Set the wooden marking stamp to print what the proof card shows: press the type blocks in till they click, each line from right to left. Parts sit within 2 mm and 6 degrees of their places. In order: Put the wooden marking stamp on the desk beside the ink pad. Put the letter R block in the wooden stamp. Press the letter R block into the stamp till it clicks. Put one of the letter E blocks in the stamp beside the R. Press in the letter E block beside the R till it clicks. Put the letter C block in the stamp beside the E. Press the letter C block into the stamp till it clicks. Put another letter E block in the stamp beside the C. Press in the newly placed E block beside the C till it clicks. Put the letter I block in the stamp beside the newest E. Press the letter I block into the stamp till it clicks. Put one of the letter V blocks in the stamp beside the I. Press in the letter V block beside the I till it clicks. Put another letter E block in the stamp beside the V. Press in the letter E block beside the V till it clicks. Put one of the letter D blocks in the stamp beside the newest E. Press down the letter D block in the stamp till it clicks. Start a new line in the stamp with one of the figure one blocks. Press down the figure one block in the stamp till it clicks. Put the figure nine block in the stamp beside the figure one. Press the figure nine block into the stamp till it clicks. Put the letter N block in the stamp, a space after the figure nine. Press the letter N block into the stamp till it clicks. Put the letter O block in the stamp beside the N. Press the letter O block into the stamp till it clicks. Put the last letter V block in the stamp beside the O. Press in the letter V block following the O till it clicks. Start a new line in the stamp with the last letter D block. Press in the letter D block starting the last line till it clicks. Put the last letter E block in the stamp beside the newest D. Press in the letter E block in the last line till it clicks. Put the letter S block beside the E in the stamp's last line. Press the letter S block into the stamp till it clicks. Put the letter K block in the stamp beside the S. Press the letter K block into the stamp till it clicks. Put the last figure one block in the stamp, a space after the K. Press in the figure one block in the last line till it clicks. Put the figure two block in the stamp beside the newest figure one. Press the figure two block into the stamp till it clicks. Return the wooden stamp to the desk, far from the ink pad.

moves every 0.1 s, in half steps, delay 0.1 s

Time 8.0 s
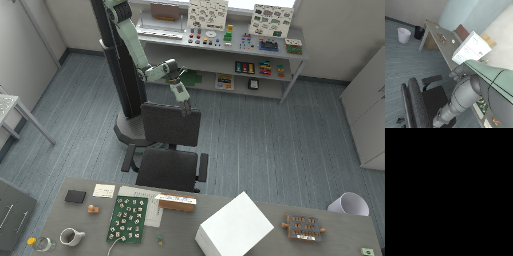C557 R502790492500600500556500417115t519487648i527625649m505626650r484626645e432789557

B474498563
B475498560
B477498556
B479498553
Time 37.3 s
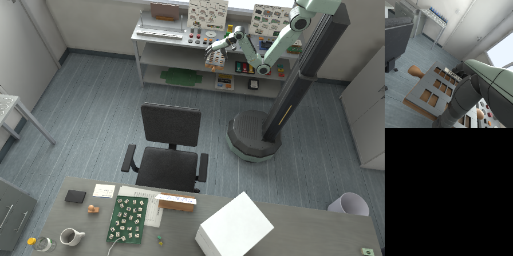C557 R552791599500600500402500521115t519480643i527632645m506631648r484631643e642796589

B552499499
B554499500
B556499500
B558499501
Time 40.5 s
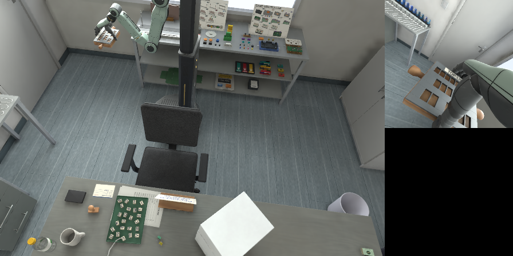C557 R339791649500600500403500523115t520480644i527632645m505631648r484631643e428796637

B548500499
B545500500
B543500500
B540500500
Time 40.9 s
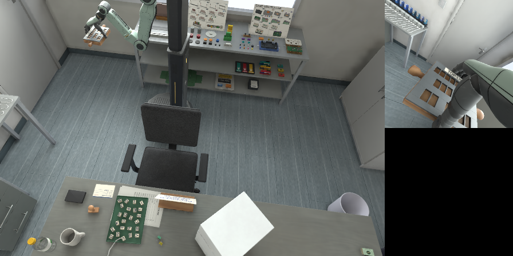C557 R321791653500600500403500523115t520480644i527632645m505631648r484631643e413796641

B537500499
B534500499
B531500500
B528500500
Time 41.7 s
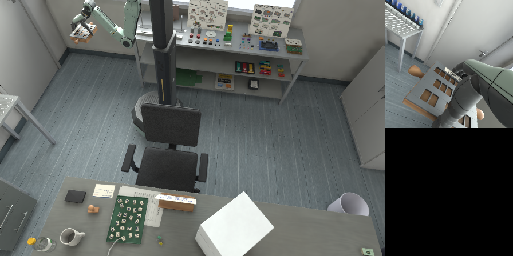C557 R294791659500600500403500523115t520480644i527632645m505631648r484631643e384796648

B513500499
B510500499
B507500500
B504500500
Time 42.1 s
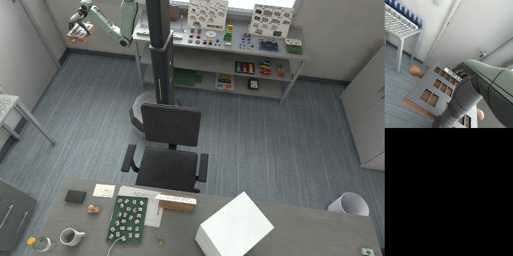C557 R290791661500600500403500523115t520480644i527632645m505631648r484631643e380796648

hold
hold
Rm500485502r501492502
hold
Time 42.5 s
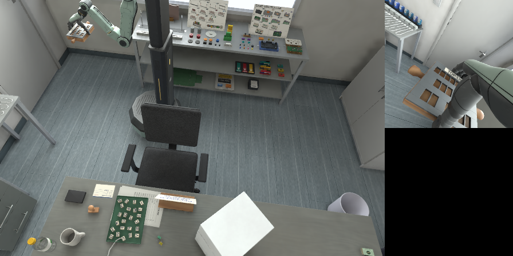C557 R290791661500600500403500523115t520480644i527632645m505631648r484631643e379796649

hold
hold
B501500502
B503500504
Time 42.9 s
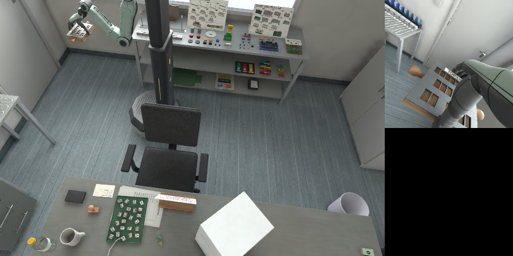C557 R289791660500600500403500523115t520480644i527632645m505631648r484631643e379796649

B506500508
B508500512
B511500515
B513500518
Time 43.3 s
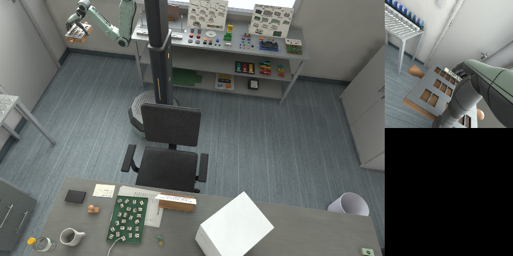C557 R286791658500600500402500520115t520480644i527632645m505631648r484631643e377796648

B516500521
R501494498 B518500525
B520501528
B522501531
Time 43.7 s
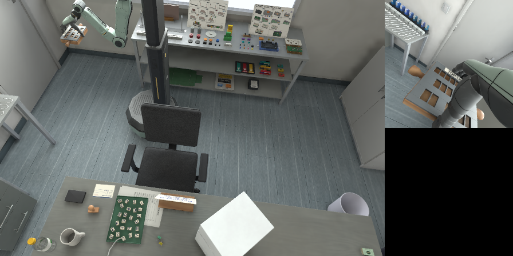C557 R277791648500600500401500512115t520480644i527632645m505631648r484631643e368796646

B525501532
B527501535
B529501539
B531501542
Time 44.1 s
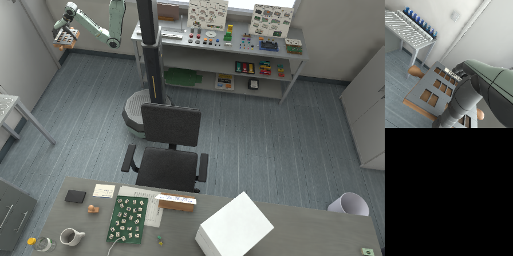C557 R266791634500600500400500502115t520480644i527632645m505631648r484631643e356796642

B534501544
R500494497 B535502547
B537502550
B539502551
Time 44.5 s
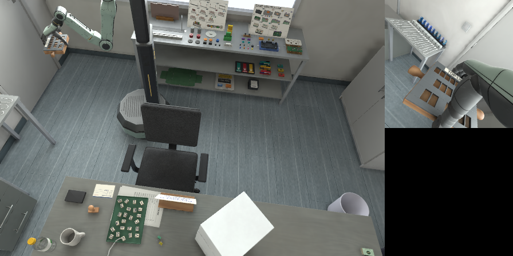C557 R253791614500600500401500487115t520480644i527632645m505631648r484631643e341796634

B540502552
B542502556
B544502558
B545503560
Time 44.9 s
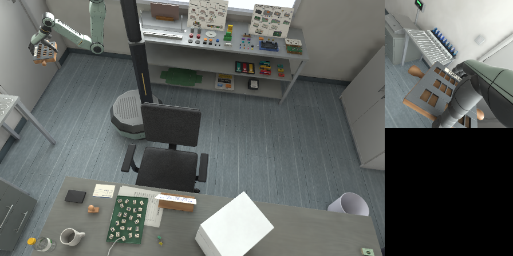C557 R242791588500600500404500471115t520480644i527632645m505631648r484631643e325796623

B546503562
B547503562
R503494500 B548503563
B550503565
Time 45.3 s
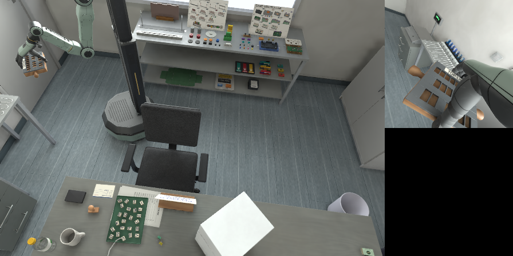C557 R235791557500600500412500453115t520480644i527632645m505631648r484631643e309796607

B551503567
B551504569
B552504570
B553504568
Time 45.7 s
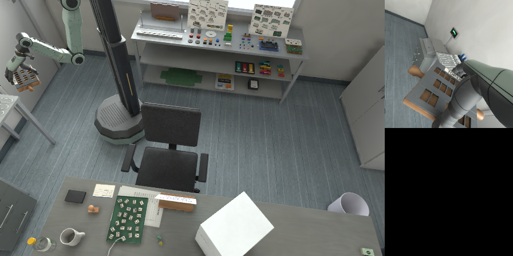C557 R234791521500600500424500435115t520480644i527632645m505631648r484631643e297796587

B553504568
B553504570
B554504570
Rt495521504i500482505m501485502r500491503 B554504570
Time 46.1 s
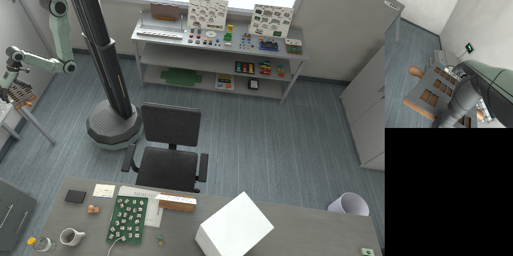C557 R241791486500600500440500420115t520480644i527632645m505631648r484631643e288796563

B554504571
B553504571
B553504571
B553504570
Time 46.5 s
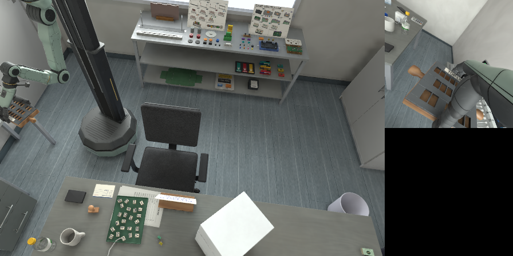C557 R254791456500600500457500410115t520480643i527632645m505631648r484631643e285796544

B553504569
B552504568
B551504567
B551504566
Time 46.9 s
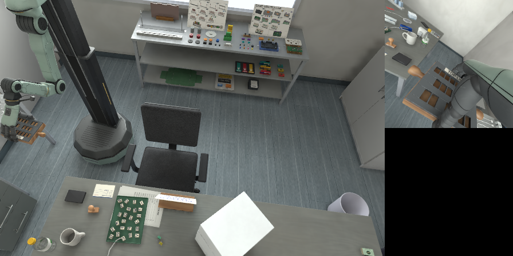C557 R277791423500600500480500402115t520480643i527632645m505631648r484631643e287796513

B550504564
B548504563
B547504561
B546504558
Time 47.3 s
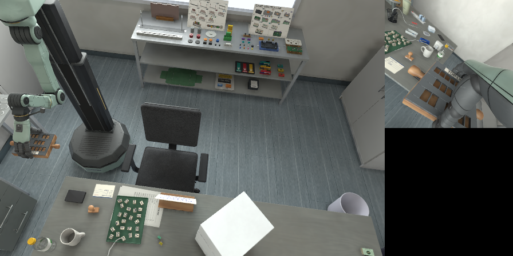C557 R303791401500600500501500400115t520480643i527632645m505631648r484631643e294796491

B545503555
B544503552
B542503551
B540503550
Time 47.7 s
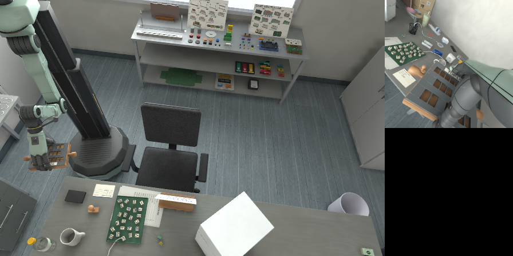C557 R330791386500600500519500402115t520480643i527632645m505631648r484631643e304796472

B539502546
B537502543
R499494502 B535502542
B533501539
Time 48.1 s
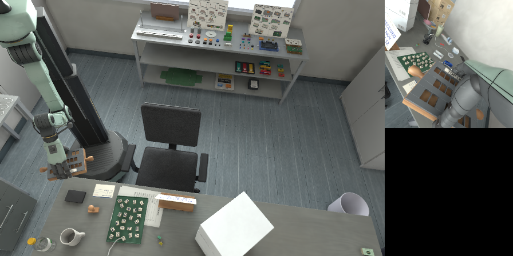C557 R354791377500600500534500406115t520480643i527632645m505631648r484631643e315796459

B532501535
B530501535
B527501533
R499494502 B525501528
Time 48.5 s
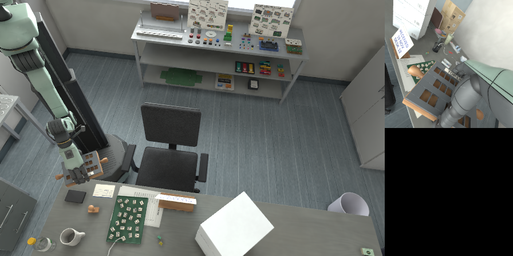C557 R372791373500600500544500410115t520480643i527632645m505631648r484631643e323796451

B523500526
B521500523
B518500522
B516500521
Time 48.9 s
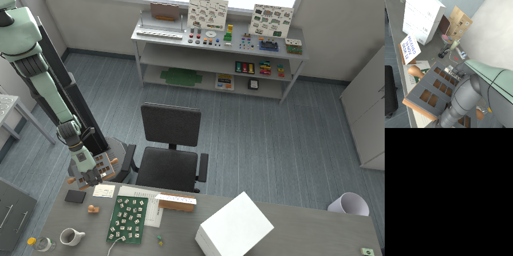C557 R388791370500600500552500415115t520480643i527632645m505631648r484631643e333796442

B514500519
R497492500 B512500516
B509500513
B507500510
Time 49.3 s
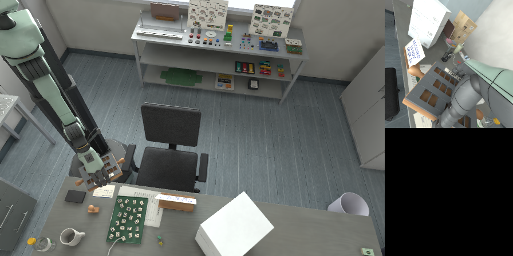C557 R396791369500600500556500417115t520480643i527632645m505631648r484631643e338796439

B504500507
hold
hold
R496498502 B500500500
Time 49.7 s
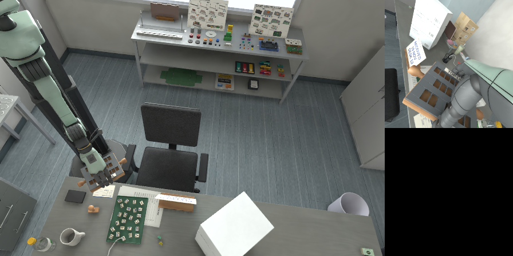C557 R397791369500600500557500418115t520480643i527632645m505631648r484631643e339796438

R493508499500502500500
R485518493500504500500
R476524488500506500500
R460530483500512500500
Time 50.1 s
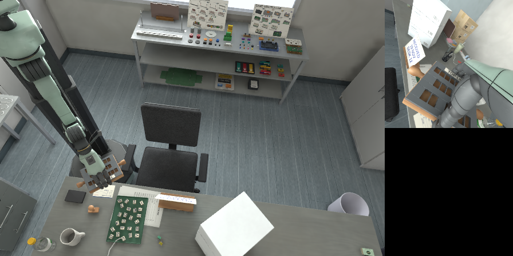C557 R394796368500600500555500416115t520480643i527632645m505631648r484631643e335797441

R446534477497516500500
R433538472497518500500
R422538466498522499500
R416536464500524500500
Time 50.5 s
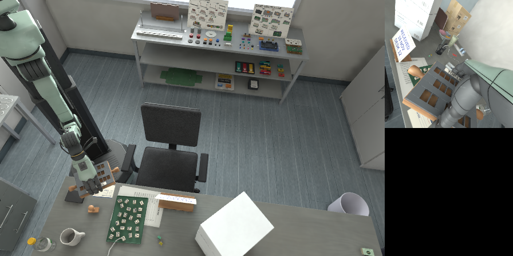C557 R380805362501600500542499409115t520480643i527632645m505631648r484631643e328798448

R415534462499524502500
R416532464497524500500
R416532464497524500500
R415532462499524502500
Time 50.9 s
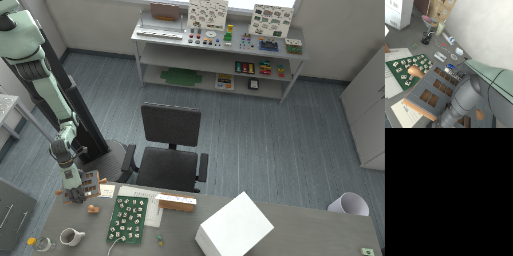C557 R362814353501600499525499403115t520480643i527632645m505631648r484631643e325799453

R416534461499524502500
R418536462497522503500
R419540463497522503500
R422546466499522502500
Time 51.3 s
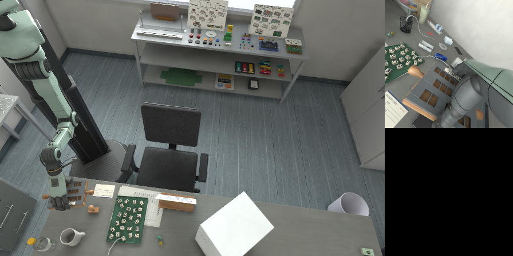C557 R343824345501600499508499400115t520480643i527632645m505631648r484631643e324799454

R427550467497522500500
R433558469496520502500
R442566474497516503500
R457568481499512502500
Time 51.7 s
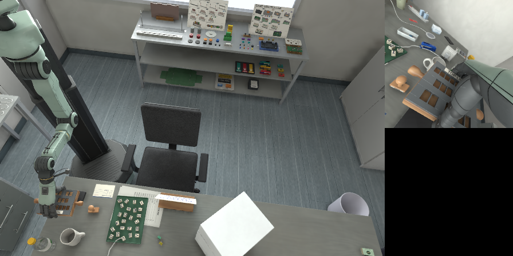C557 R328838338501600498494499400115t520480643i527632645m505631648r484631643e323799454

R470566486499510502500
R483560492
R494552495
R498542499
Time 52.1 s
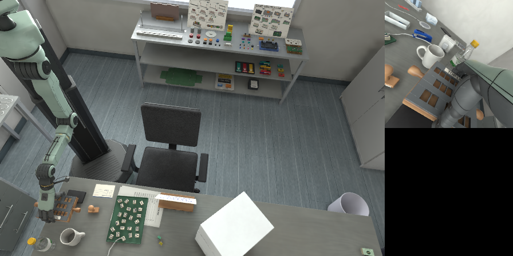C557 R324853336500600499489499401115t520479643i527632645m505631648r484631644e323799453

R500530500t495522504m501485502r501491503
R500516500
R500506500
R502500501i500482505r501489503
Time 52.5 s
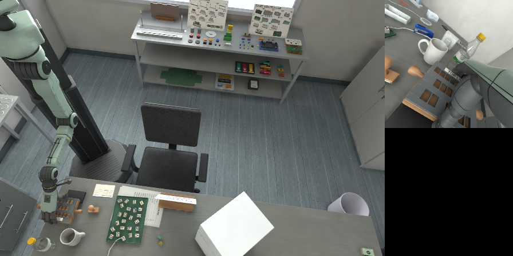C557 R324859336500600498489498401115t519480643i527632645m505631649r484631644e323799454

hold
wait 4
R500492500
hold
hold
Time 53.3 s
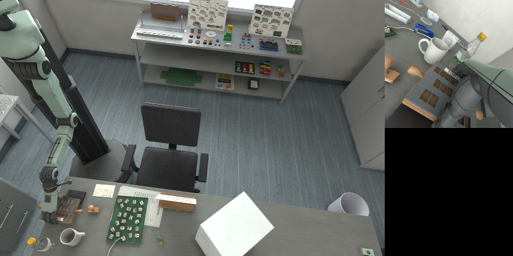C557 R324859336500600498489498401115t520479643i527632645m505631649r484631644e323799454

hold
R500494497
R503494493
R507496485500502500500
R508500481
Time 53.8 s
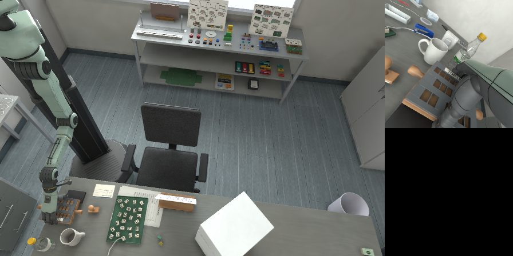C557 R324859335500600498489498401115t520479643i527632645m505631649r484631644e323799452

R508508481500500503500
R507514485
R503520493499500502500
R501526498
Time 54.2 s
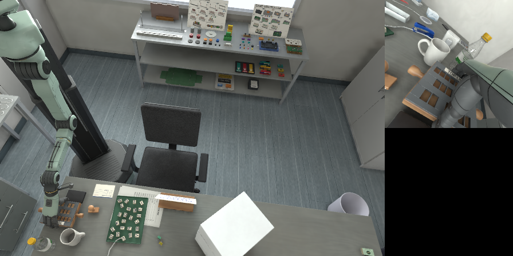C557 R326862330499600498489498401115t520479643i527632645m506631649r484631644e323798448

R500524500
R500516500
R499508502
R499506502
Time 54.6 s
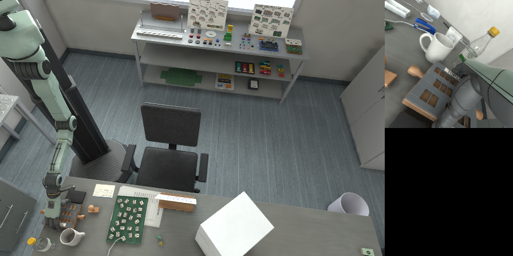C557 R326868330499600498488498401115t519479643i528631645m506630649r484630644e323798447

hold
R500504503
hold
hold
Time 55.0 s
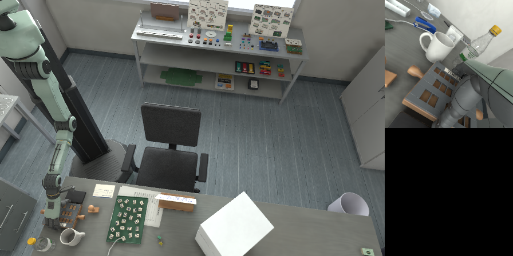C557 R326868330499600500488500401115t519479643i528631645m506630649r484630644e323798446

R500500503499500502500
R500498503502500501500
hold
hold
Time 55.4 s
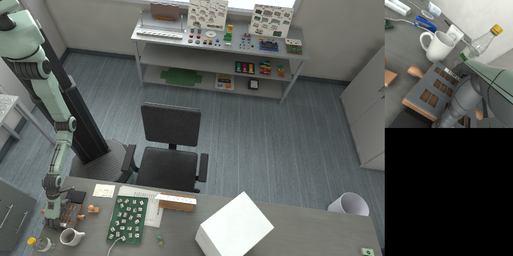C557 R326868330499600501488501401115t519479643i527631645m506630649r484630644e323798446

R500496500t496522504i500482505m500485502r501491502
hold
R500494500
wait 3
R500500500t497518504i500485504m500487501r500492502
Rt499508502i500494502m500495501r500497501
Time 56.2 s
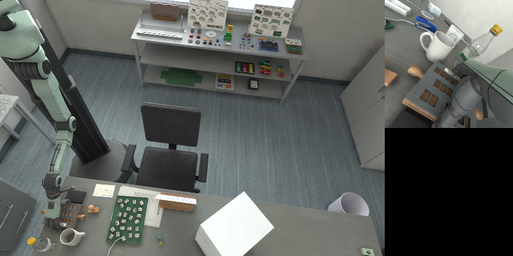C557 R326868331499600501488501401115t519479643i527631645m505631649r484630644e323798446

Rt500501500i500501500m500501500r500501500
Rt500499500
Rt500499499i500500499m500500499r500500499
Rt500499499m500500499r500501499
